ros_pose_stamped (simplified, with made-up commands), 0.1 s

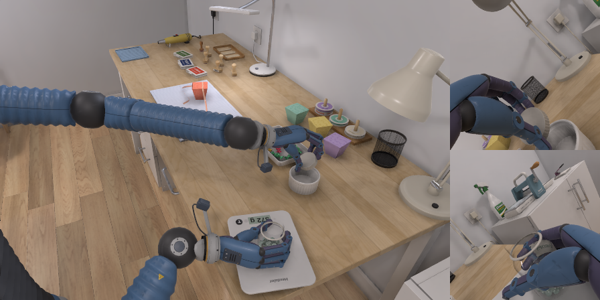R 878 -331 59, 92 32 -20, 33 -94 1, 37, tips 12 18 148, 22 74 139, 5 67 141, -11 79 138. L 1072 -184 94, 53 -7 -85, -84 11 -53, 52, tips 16 -8 144, 23 -74 142, 5 -76 143, -11 -69 138. Camera 556 -746 680, 34 73 -60, 91 -42 0
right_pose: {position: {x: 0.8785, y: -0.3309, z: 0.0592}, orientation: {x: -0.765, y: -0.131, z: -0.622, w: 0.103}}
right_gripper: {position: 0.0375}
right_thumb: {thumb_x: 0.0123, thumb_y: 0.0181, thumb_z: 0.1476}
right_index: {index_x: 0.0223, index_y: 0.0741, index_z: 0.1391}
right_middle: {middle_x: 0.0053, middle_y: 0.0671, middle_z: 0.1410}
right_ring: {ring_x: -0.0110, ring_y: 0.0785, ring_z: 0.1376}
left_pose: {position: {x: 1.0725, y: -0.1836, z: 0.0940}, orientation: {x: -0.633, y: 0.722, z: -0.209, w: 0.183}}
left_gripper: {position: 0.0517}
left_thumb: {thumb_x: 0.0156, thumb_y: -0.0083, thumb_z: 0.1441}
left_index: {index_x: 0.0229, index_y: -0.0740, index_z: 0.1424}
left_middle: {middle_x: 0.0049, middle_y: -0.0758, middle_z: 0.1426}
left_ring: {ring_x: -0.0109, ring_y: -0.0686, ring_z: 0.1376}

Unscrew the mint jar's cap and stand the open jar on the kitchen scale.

right_pose: {position: {x: 0.8785, y: -0.3312, z: 0.0590}, orientation: {x: -0.765, y: -0.131, z: -0.622, w: 0.103}}
right_gripper: {position: 0.0220}
right_thumb: {thumb_x: 0.0157, thumb_y: 0.0621, thumb_z: 0.1409}
right_index: {index_x: 0.0206, index_y: 0.0488, index_z: 0.1331}
right_middle: {middle_x: 0.0060, middle_y: 0.0524, middle_z: 0.1361}
right_ring: {ring_x: -0.0106, ring_y: 0.0686, ring_z: 0.1351}
left_pose: {position: {x: 1.0727, y: -0.1818, z: 0.0937}, orientation: {x: -0.633, y: 0.722, z: -0.209, w: 0.183}}
left_gripper: {position: 0.0365}
left_thumb: {thumb_x: 0.0156, thumb_y: -0.0342, thumb_z: 0.1451}
left_index: {index_x: 0.0211, index_y: -0.0574, index_z: 0.1381}
left_middle: {middle_x: 0.0059, middle_y: -0.0638, middle_z: 0.1386}
left_ring: {ring_x: -0.0108, ring_y: -0.0676, ring_z: 0.1373}
